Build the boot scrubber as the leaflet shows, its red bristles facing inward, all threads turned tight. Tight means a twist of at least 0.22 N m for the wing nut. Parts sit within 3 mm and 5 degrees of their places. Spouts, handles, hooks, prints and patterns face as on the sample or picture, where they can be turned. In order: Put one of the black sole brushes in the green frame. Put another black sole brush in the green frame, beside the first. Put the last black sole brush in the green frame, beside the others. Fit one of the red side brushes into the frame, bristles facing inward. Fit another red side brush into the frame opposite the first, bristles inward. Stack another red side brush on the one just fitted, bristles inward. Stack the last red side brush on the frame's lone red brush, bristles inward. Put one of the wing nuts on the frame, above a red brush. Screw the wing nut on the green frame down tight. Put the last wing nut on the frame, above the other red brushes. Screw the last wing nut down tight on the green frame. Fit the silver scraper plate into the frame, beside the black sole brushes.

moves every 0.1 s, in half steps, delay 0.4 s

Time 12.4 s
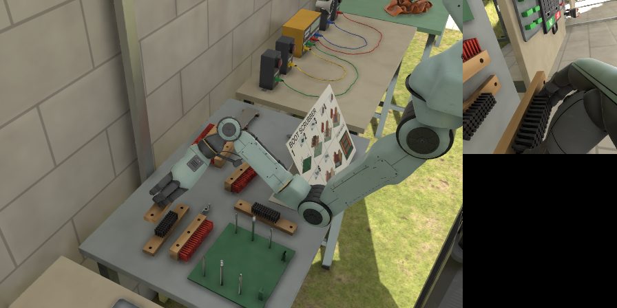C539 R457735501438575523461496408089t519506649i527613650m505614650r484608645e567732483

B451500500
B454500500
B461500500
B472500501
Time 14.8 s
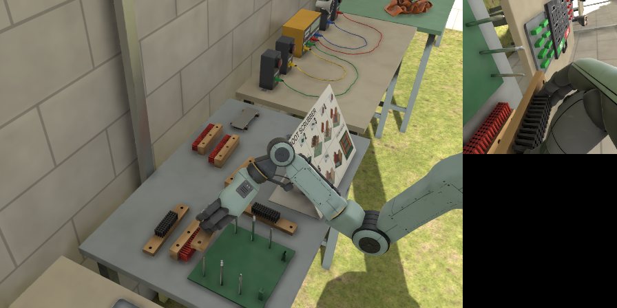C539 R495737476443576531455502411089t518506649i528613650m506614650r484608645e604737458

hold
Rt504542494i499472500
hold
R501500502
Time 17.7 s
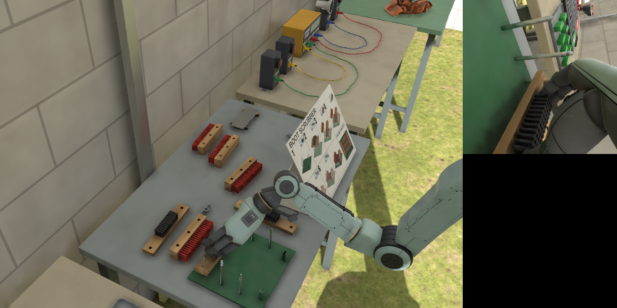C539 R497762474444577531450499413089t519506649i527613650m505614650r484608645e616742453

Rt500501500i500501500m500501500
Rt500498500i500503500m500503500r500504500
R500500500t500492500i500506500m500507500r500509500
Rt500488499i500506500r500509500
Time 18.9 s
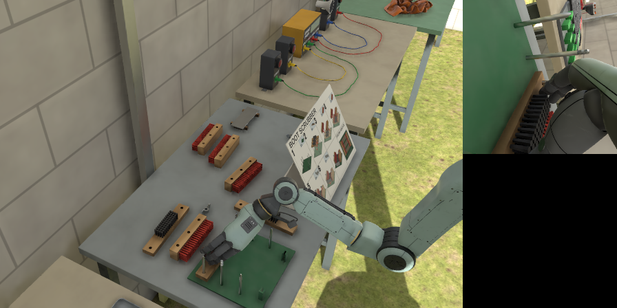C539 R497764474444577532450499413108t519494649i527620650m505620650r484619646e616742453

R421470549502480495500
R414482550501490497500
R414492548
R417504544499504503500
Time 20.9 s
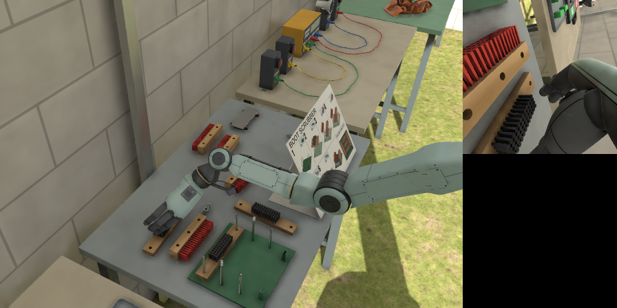C539 R453761498442577528457500410114t519489648i527622650m505622650r484623646e573711475

R500518500t500509500i500490500m500489500r500489500
R500510500t500501500i500492500m500495500r500495500
Rt501507500i500498500m500499500r500497500
Rt502527500i500491501m500496500
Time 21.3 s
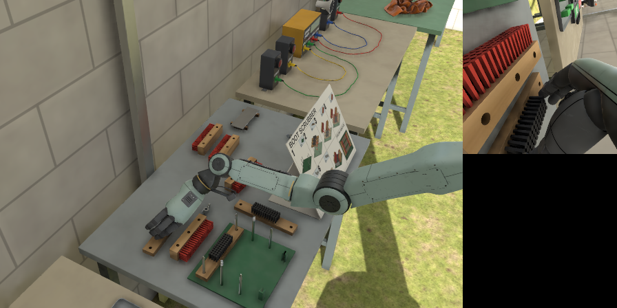C539 R452767498442577528457500410096t520500649i527614650m505615650r484615646e573710475

Rt503544497i500482501m500491500
R500500500t503547494i500476500m500487499
R499488498i500473500m500484499r500499500
R502472499500498500500r500498500
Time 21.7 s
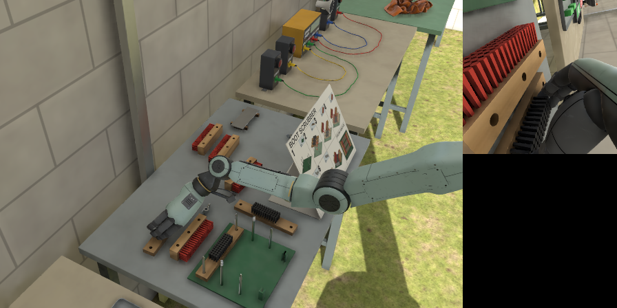C539 R452768498442576528457500410091t519502649i527611650m505612650r484609645e572710475

R513446495500494504500t503543494i499472500
R529428491499490507500
R545428484497486510500
R558434479498482512500
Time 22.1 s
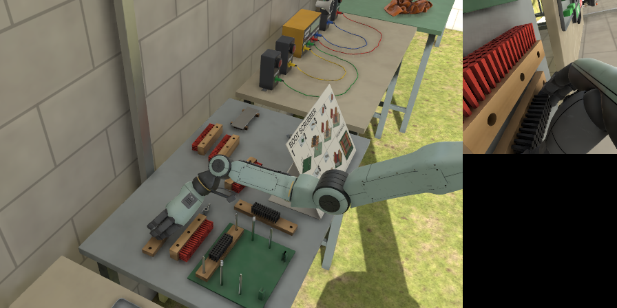C539 R453766498442577527458500409088t519506649i527613650m505613650r484608645e573711475

R565440474496480512500
R573442468496480510500
R581444461497484508500
R584450457498490505500
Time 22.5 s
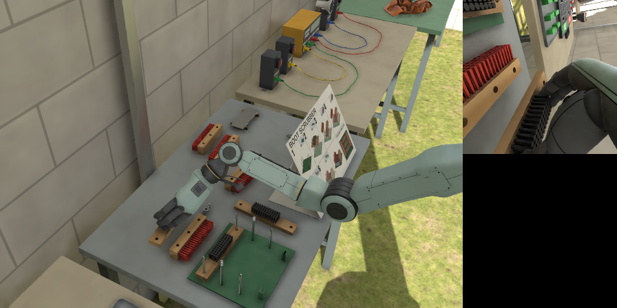C539 R462750494434572520467496406088t520505649i527613650m505613650r484607645e581719474

R583456456
R584464451499502498500
R582472447500510496500
R579480444501516493500
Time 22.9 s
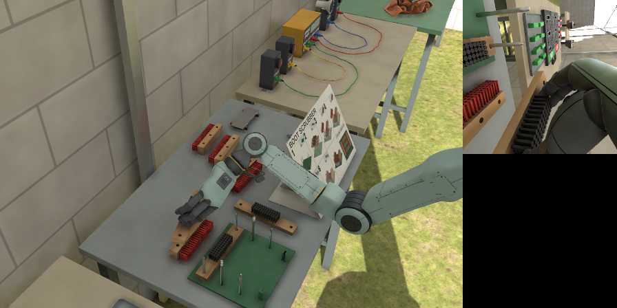C539 R479738486428568511478493403088t520505649i527613650m505613650r484607645e593729471

R576492443502524488500
R565504448502530484500
R548516459502528484500
R530520473502522488500
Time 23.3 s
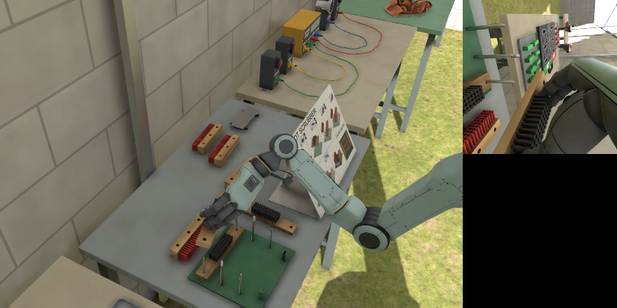C539 R497731475430570516472494404088t520505649i527613650m505613650r484607645e606737462

R514520488500512496500
R505516496t501543494i500472500
hold
R500502500
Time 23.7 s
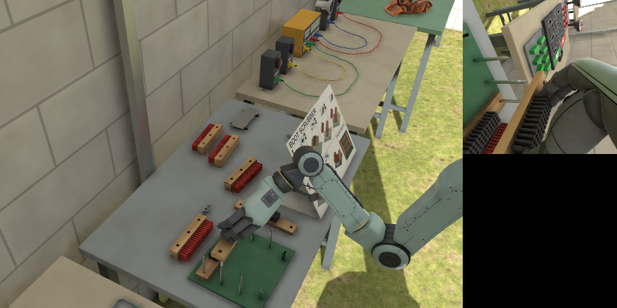C539 R509734466443576531452500412088t520505649i527613650m505613650r484607645e615742453

hold
hold
hold
R501500504499500498500
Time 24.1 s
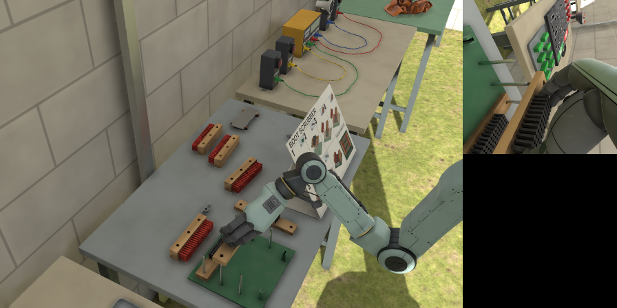C539 R510737466443576532451500413088t519505649i527613650m505613650r484607645e617743452

R500504504
R499508503502502499500
R501510502
R502510499500500500500
R502510499
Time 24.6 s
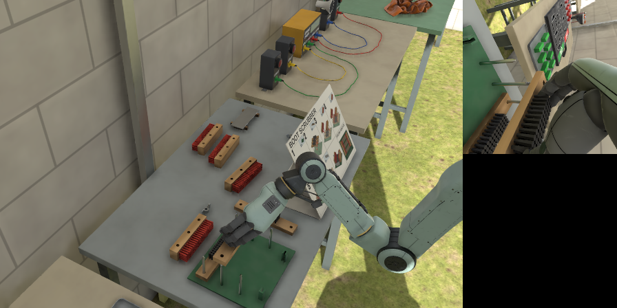C539 R510737466444577532451500413088t519505649i527613650m505613650r484607645e617742452

R500508500
R500506500
hold
hold
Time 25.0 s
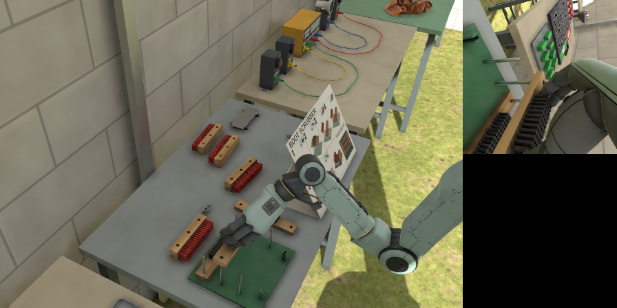C539 R510740466445577532450501413088t519505649i527613650m505613650r484607645e618743452

R500506500
R500516500
R502528499
R502540499
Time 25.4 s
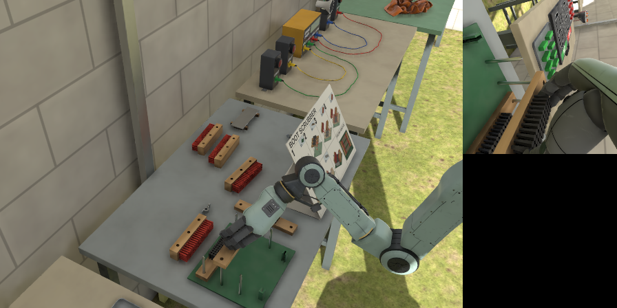C539 R510740466444577532450501413088t519505649i527613650m505613650r484607645e619743451

R500548500
R500550500
R502554499
R502554499
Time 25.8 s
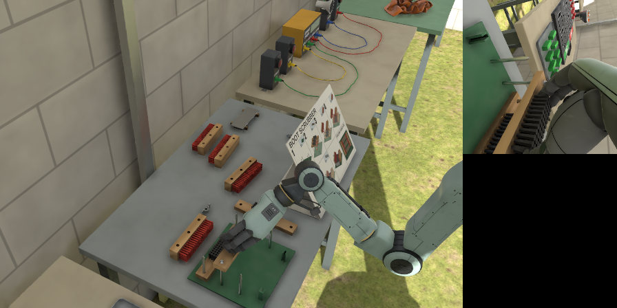C539 R510747466445577532450501413088t519505649i527613650m505613650r484607645e622744450

R502548499
R500540500t501533497i499479500m501487499
R500532500t500511500i500493501m500496500
R500520500t500499500i500501500m500501500
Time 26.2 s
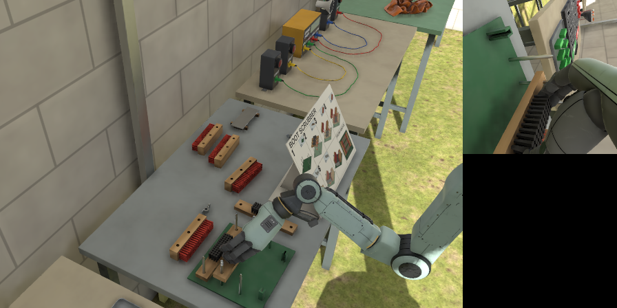C539 R510759466445577532450501413088t519505649i527613650m505613650r484607645e627745448

R500508500r500501500
Ri500501500m500501500r500502500
Rt500501500i500501500m500501500
Rt500498500i500503500m500503500r500504500
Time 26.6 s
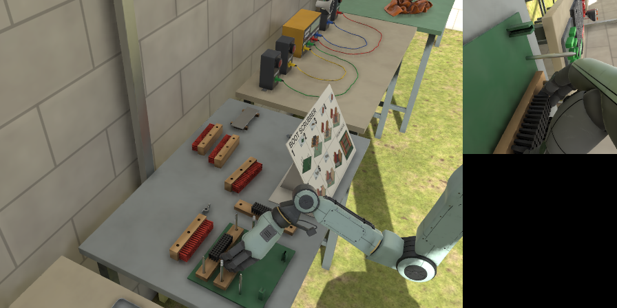C539 R510766466444577532450501413091t519504649i527614650m505614650r484607645e630745447

Rt500492500i500507500m500507500r500509500
Rt500489500i500507500r500510500
Rt500493500i500503500m500503500
R500498500i500499500
R500486500i500497500m500498500
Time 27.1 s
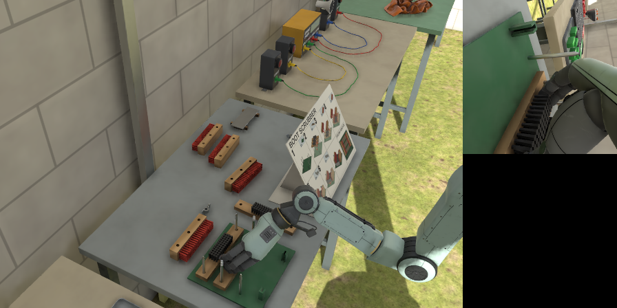C539 R510766467444577532450501413099t519500649i527618650m505618650r484612646e630745447

R500470500t500497500i500502500m500502500r500504500
R500444500500510500500i500502500m500502500
R503420501500520500500
R506406504497534499500
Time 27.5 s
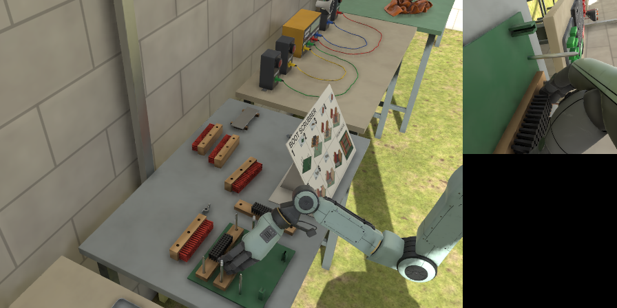C539 R510765466444577532450501413109t519493649i527620650m505621650r484619646e629745447

R509404511496546500500
R515424520496554500500
R519450527496558500500
R522472534496558501500
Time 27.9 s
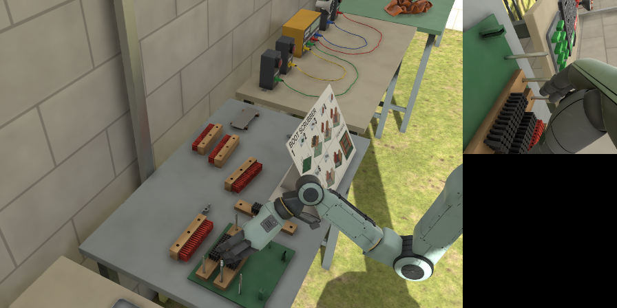C539 R511749467450577540437500422114t519490648i527623650m505623650r484623646e626745448

R523488540498556501500
R526506548498556501500
R528518558499558503500
R530532570500558500500
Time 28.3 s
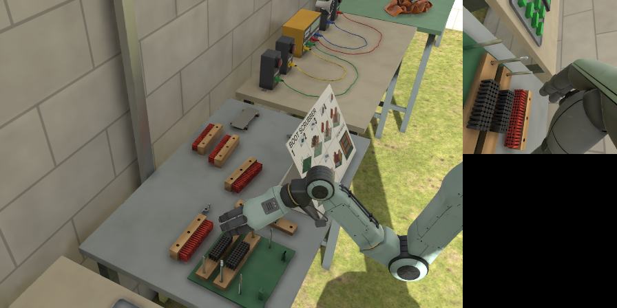C539 R516736474471579554411497455113t519491648i527623650m505623650r484623646e622744446

R531540578502556499500
R530548585503552497500
R525554589504548494500
R518554581506540493500
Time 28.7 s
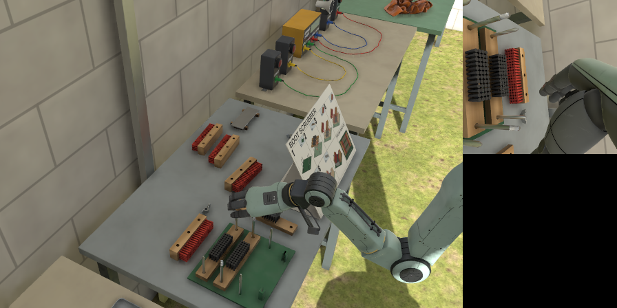C539 R523739487496580560400496498113t519490648i527622650m505623650r484623646e623744445

R512554566506534493500
R505550545504528494500
R501544523500522496500
R499532509501514497500
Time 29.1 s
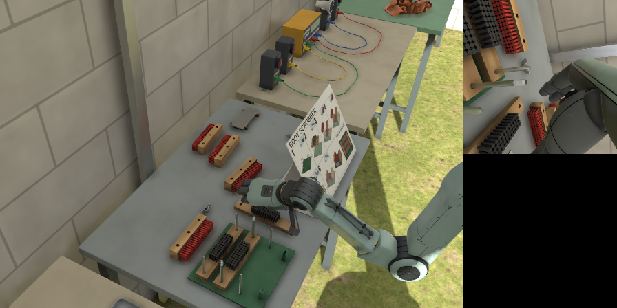C539 R530750505520578559406498535113t519490648i527623650m505623650r484623646e621744447

R501522502
hold
R502504499
hold
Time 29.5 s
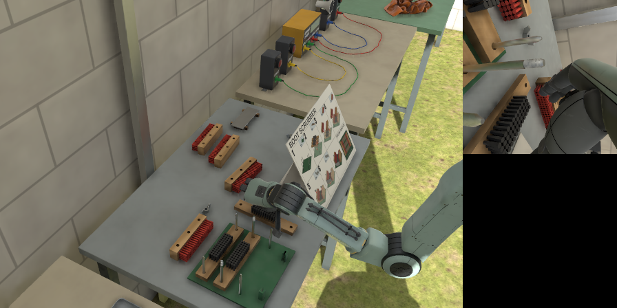C539 R531759512533577555414500551113t519490648i527623650m505623650r484623646e618743448

hold
R497508499
R497518499498502501500t500504501i500499500m500499500r500499500
R499528498t500507501i500496500m500495500r500495500
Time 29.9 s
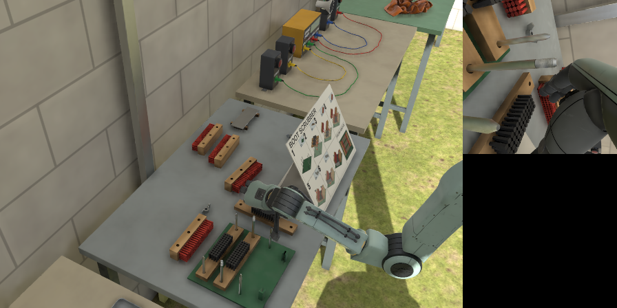C539 R531760512533576556414500551113t519490648i527623650m505623650r484623646e618743448

R500532500500502500500t500510501i500493500m500492500r500492500
R500528500t500511500i500491500m500490500r500490500
R500520500t500509500i500490500m500489500r500489500
R499510498t500499500i500501500m500501500r500496500
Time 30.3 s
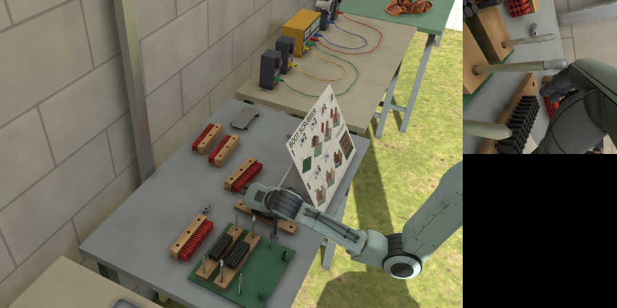C539 R531764511533577555414500552109t519493649i527620650m505622650r484621646e619743448

Rt501509501i500497501m501500500
R500504500t502527501i500488502m500495500
Rt503543497i500476501m500488500
R500500500i500475501m500487500
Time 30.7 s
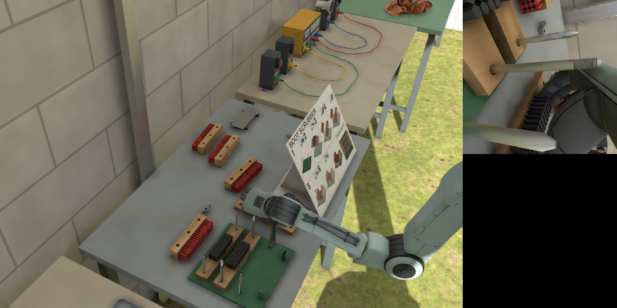C539 R531768511534577555415500552093t518501649i527612650m505612650r484609646e620744448

R500488500t503540495i500473500m500485499r500498500
R500472500500496500500
R502444495500482500500i500473500
R507422484501464502500
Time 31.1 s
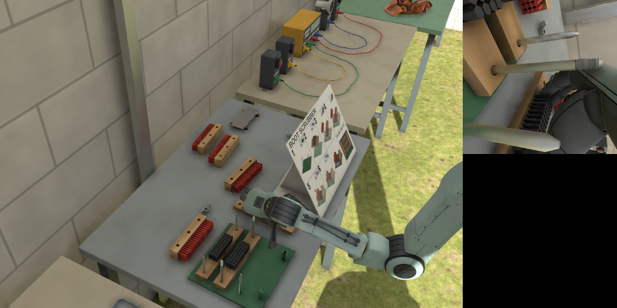C539 R531768511533577555415500552089t519506650i526613650m505614650r484611646e620744448

R506410467503452503500
R507408454504444505500
R504412440504442505500
R501422433504442505500
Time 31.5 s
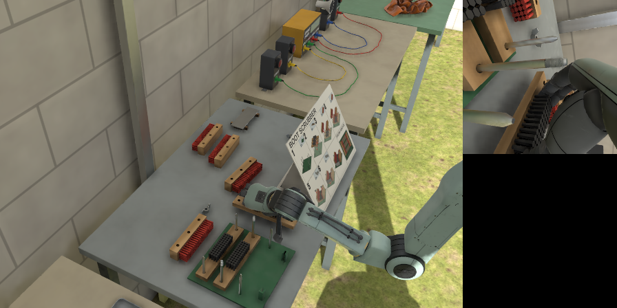C539 R531757510525577559408499539089t519505650i526613650m505613650r484609646e622744447

R500436425501440504500
R496448420499440503500
R492464417498440501500
R489480414499440498500
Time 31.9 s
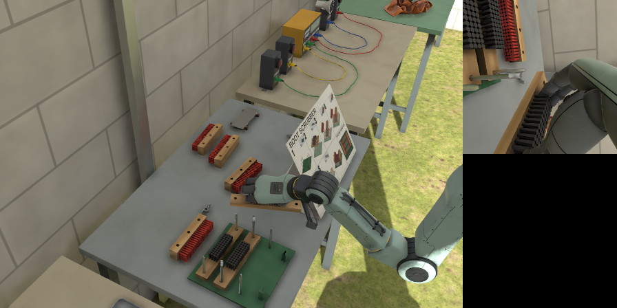C539 R530738497493575566400495496089t519505650i526613650m505613650r484609646e630746446

R487500415498442494500
R486514417500442494500
R487528430500448494500
R488536444500454494500
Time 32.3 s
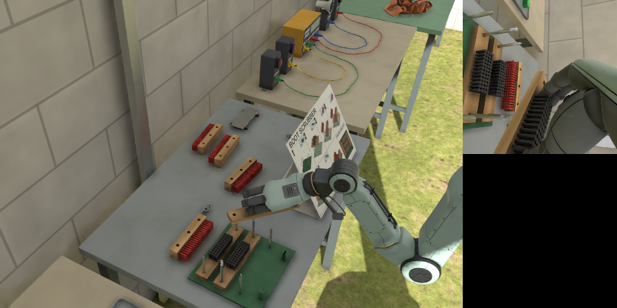C539 R528729478464574556413494451089t519505650i526613650m505613650r484609646e631746446

R491540463500462494500
R493538477499472496500
R496530489499482498500
R501520497499492498500
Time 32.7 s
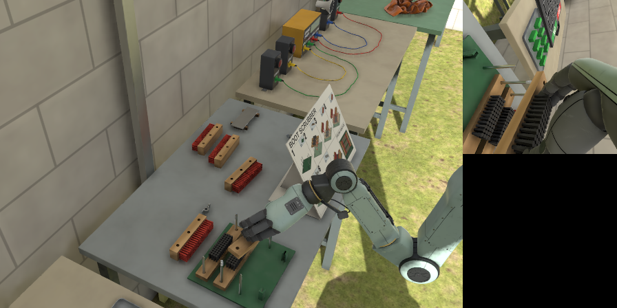C539 R524734462448576539439499421089t519505650i526613650m505613650r484609646e630746446

R502510499
hold
Rt501540495
hold
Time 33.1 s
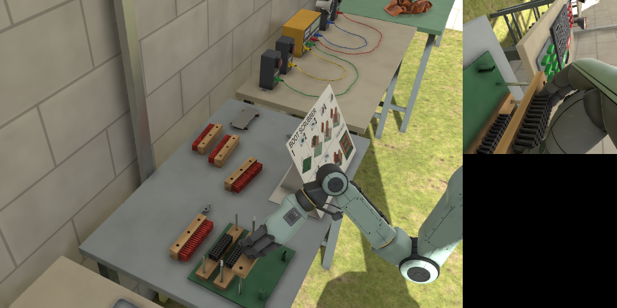C539 R523741459444576531451500413089t519505650i526613650m505613650r484609646e631746446

R501500502
R499504503
R498506505
R499508503
R500510500
R500510500
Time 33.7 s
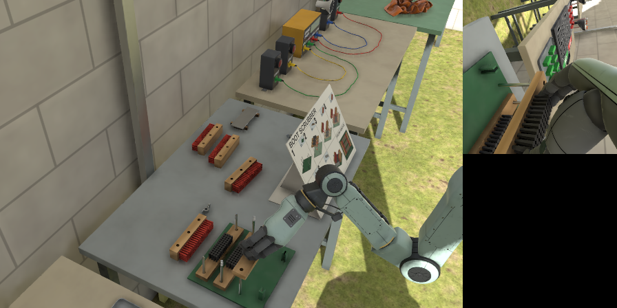C539 R523742459444577531451500413089t519505649i526613650m505613650r484609646e631746446

R500510500
R500510500
R500508500
hold
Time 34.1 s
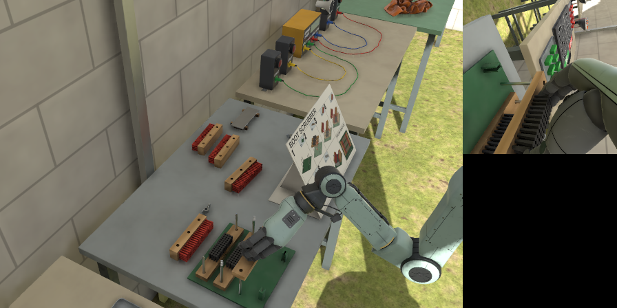C539 R523744459444577531451500413089t519505649i526613650m505613650r484609646e632746446

hold
hold
R500508500
R500518500
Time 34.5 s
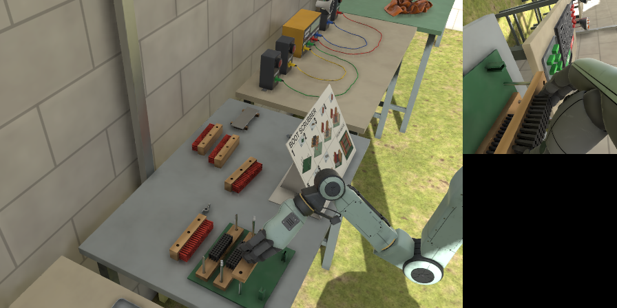C539 R523746459444577531451500413089t519505649i526613650m505613650r484609646e633746445

R502532499
R502542499
R502548499
R500550500
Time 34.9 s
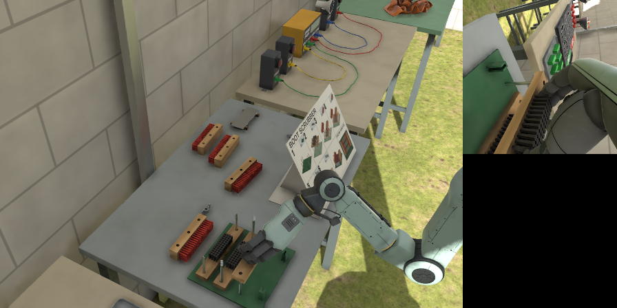C539 R523748459444577531451500413089t519505649i526613650m505613650r484609646e634746445

R500548500
R502544499t501530498i500480501m500489500
R502534499t500510500i500493501m500496500
R500522500t500499500i500501500m500501500
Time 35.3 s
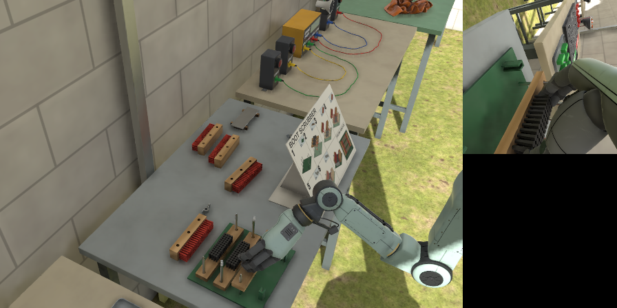C539 R523758459444577531451500413089t519505649i526613650m505613650r484609646e640746443

R500510500r500501500
Ri500501500m500501500r500502500
Rt500501500i500501500m500501500
Rt500498500i500503500m500503500r500504500
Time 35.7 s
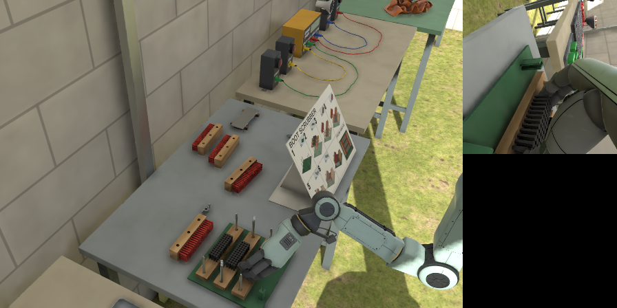C539 R523766459444577531451500413091t519503649i526613650m506614650r484609646e643746442

Rt500493500i500506500m500506500r500507500
Rt500491500m500504500r500508500
R500498500i501502500m500501500
R500486500i501499500
R500468500500502500500t501500500i501500500r500499500
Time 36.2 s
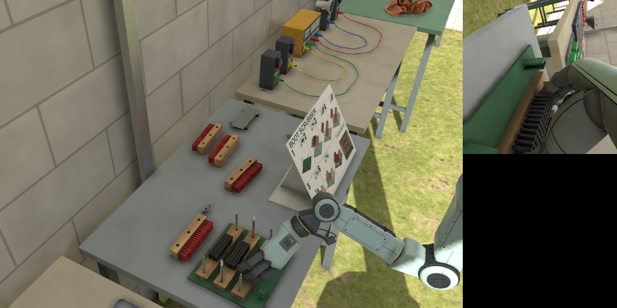C539 R523766459444577531451500413099t519500649i526618650m505618650r484614646e643746442

R499438503502510499500t501504500i500497500m500496500r500495500
R497414510501522497500t500508500i500494500m500492500r500491500
R490406528500534494500t500510500i500490500m500490500r500489500
R484410552498544490500t500509499i500490499m500489500r500490500
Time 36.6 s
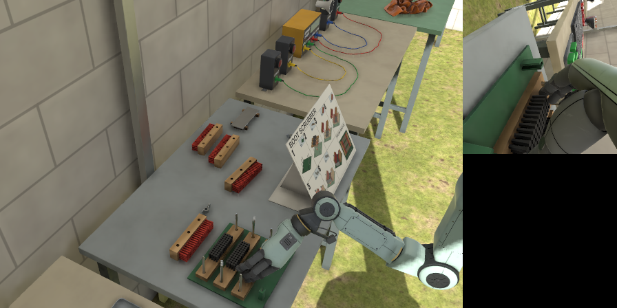C539 R523763459444577531451500413107t519493649i527620650m505619650r484619646e642746442

R479438582497550488500t500508499i500490499m500495500r500496500
R477472604497550486500t500502500i500497500m500495500r500497500
R478498612497548488500t500502500i500497500
R477510615499546492500t500506500i500496500
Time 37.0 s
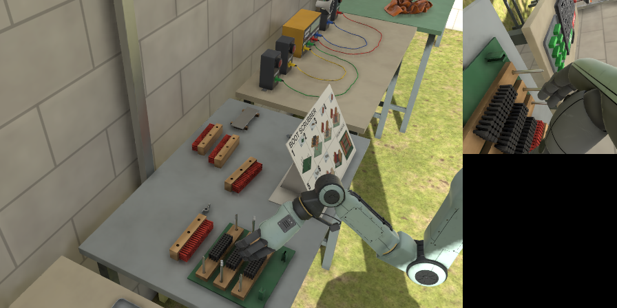C539 R522743466457579544431502428086t520504649i527610650m506609650r484607646e630746446

R479520614500546496500t500500499i500499500
R479526614501546497500t500503500i500498500m500499500
R479528614504546500500t500498500i500501500m499500500
R479526614507546501500
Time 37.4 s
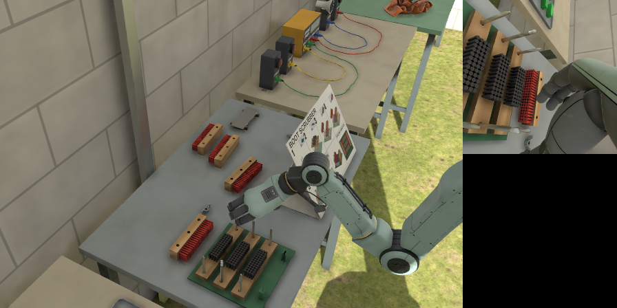C539 R518741490482583553410508458076t520508649i527604650m506604650r484604646e616742453

R479526614510548503500
R481526613512550504500
R481526613515552505500
R481526609519552505500m501500500
